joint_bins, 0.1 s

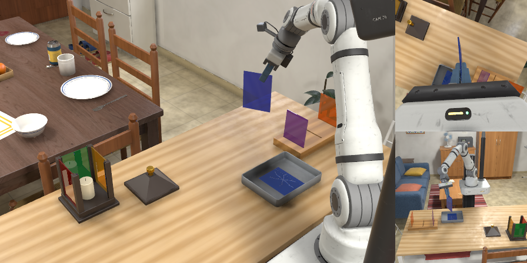R joints 35 31 86 26 53 106, 627 -297 328, 37 16 -91, 43 -90 2, 2. Torso joints 593. Base. Camera -368 846 1097, 63 -55 -55, -65 -76 0

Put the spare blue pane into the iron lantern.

120 126 131 129 128 126 1 128 128 128 128
